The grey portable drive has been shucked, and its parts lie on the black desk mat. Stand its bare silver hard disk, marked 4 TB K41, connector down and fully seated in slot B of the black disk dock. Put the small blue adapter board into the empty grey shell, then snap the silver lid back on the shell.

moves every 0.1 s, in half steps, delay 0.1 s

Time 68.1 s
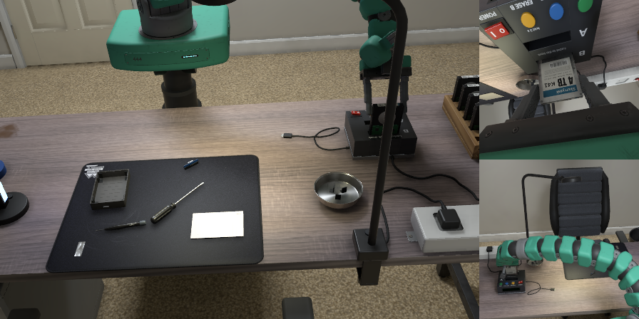C539 R576675505499577437600501500069e528599573

R498520504
R500522504
R500520502
R500516502500500500500
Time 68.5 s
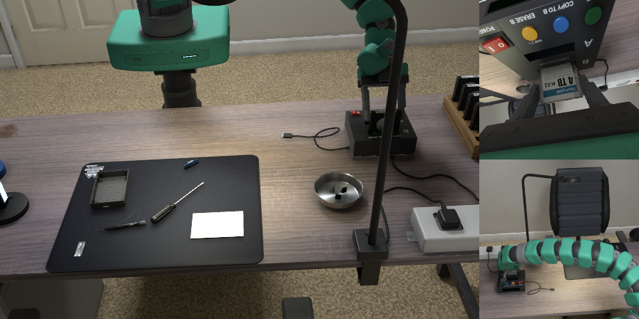C539 R575680505500576435600500500069e528602574

hold
hold
hold
R498502502
hold
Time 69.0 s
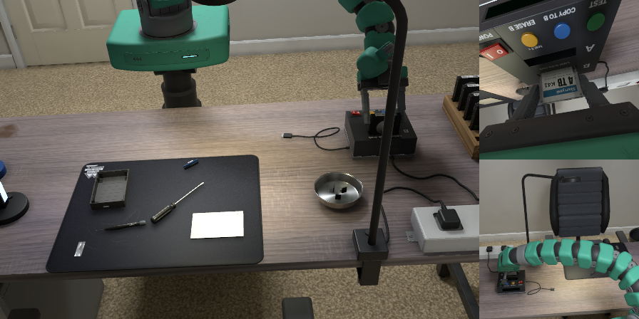C539 R575681505500576435600500500069e528604574

R498504502
hold
hold
R500498500500500500500
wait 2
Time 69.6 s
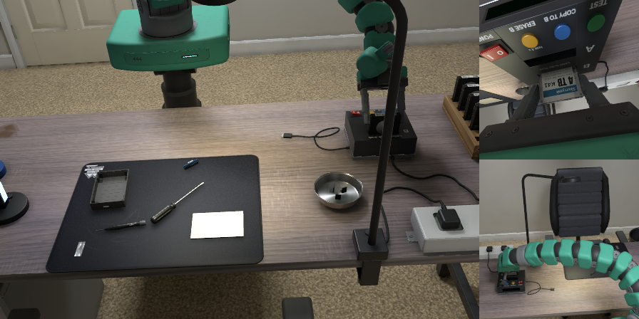C539 R575681505500575434600500500069e528604575

hold
R500496502
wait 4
R500498500500500500519
hold
hold
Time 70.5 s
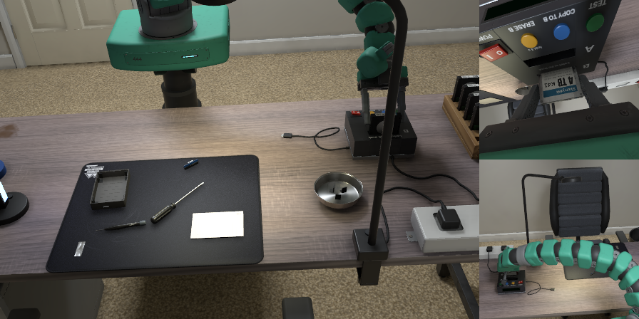C539 R576681505500575434600500500069e529604575

hold
R498488504502500500500
R499468508
R493446513504502500500
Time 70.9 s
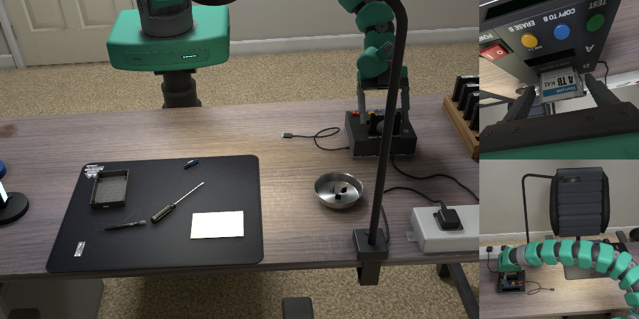C539 R575681505500576435600500500088e528603575

R487428517506504499500
R469436515514508499500
R445464509524512498500
R428482500530516495500
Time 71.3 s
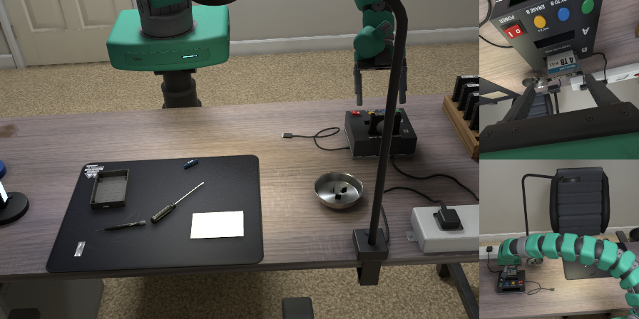C539 R571669508499579439600499497088e526591578

R424492500534518495500
R424492500534518495500
R422494499534518495500
R416500499534520495460
